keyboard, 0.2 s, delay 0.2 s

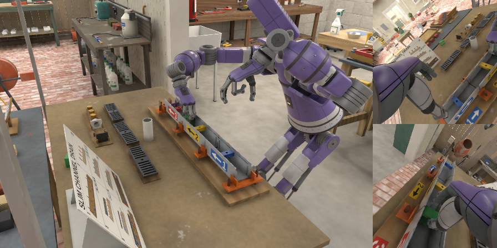R 8 625 1239, 0 100 -1, 42 -1 -91, 19, tips 15 29 125, 24 63 125, 6 63 125, -10 43 56. L 176 410 951, 0 100 0, 99 0 10, 78, tips 15 0 124, 24 -93 125, 6 -93 125, -10 -40 66. Base. Camera 728, 0 47 88, 100 0 0

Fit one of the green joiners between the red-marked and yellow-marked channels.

R> x15 thumb -1 1 0
